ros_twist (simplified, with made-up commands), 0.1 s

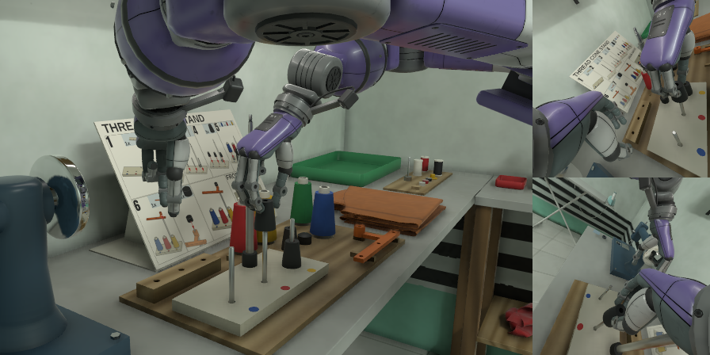R 450 139 165, 0 0 -100, 34 94 0, 19, tips 16 29 124, 24 64 125, 6 64 125, -10 42 57. L 517 273 182, 1 0 -100, -77 64 -1, 35, tips 15 -22 124, 24 -72 125, 6 -72 125, -10 -40 66. Base. Camera 41 734 360, 55 -81 -21, -82 -57 1

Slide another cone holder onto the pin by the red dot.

right_twist: {linear: {x: -0.009, y: -0.002, z: -0.036}, angular: {x: 0.00, y: 0.00, z: 0.00}}
right_gripper: {position: 0.005}
right_thumb: {thumb_x: 0.000, thumb_y: 0.000, thumb_z: 0.000}
right_index: {index_x: 0.000, index_y: 0.000, index_z: 0.000}
right_middle: {middle_x: 0.000, middle_y: 0.000, middle_z: 0.000}
right_ring: {ring_x: 0.000, ring_y: 0.000, ring_z: 0.000}
left_twist: {linear: {x: 0.000, y: 0.000, z: 0.000}, angular: {x: 0.00, y: 0.00, z: 0.00}}
left_gripper: {position: 0.035}
left_thumb: {thumb_x: 0.000, thumb_y: 0.000, thumb_z: 0.000}
left_index: {index_x: 0.000, index_y: 0.000, index_z: 0.000}
left_middle: {middle_x: 0.000, middle_y: 0.000, middle_z: 0.000}
left_ring: {ring_x: 0.000, ring_y: 0.000, ring_z: 0.000}
cmd_vel: {linear: {x: 0.000, y: 0.000}, angular: {z: 0.00}}
